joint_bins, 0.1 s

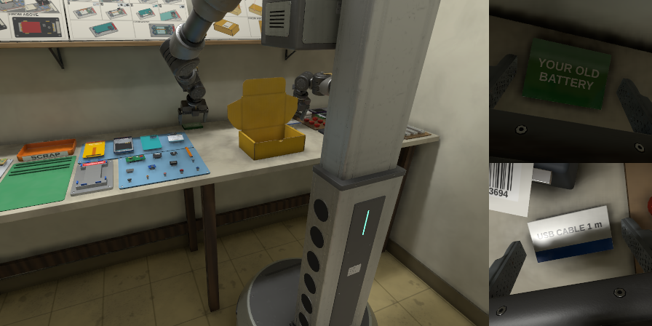R joints 13 7 -10 85 -24 -76 34, 556 -225 36, 34 0 -94, 1 -100 0, 103. L joints 51 18 -69 43 -28 -30 82, 716 242 36, 53 -1 -85, -3 -100 0, 107. Torso joints 887. Base. Camera -614 547 463, 82 -36 -44, -40 -92 1

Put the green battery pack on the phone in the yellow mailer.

130 129 126 123 130 131 128 239 129 123 128 116 130 134 124 249 128 128 128 128
